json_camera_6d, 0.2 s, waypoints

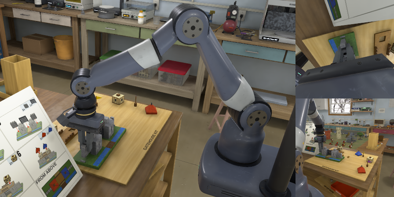R -200 154 896, -7 89 45, -95 -19 24, 13. Base. Camera 622, 7 -89 -45
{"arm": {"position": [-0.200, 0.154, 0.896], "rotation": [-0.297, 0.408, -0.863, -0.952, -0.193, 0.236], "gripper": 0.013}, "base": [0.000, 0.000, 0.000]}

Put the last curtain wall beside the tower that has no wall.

{"arm": {"position": [-0.200, 0.163, 0.901], "rotation": [-0.297, 0.408, -0.863, -0.952, -0.194, 0.236], "gripper": 0.009}, "base": [0.000, 0.000, 0.000]}
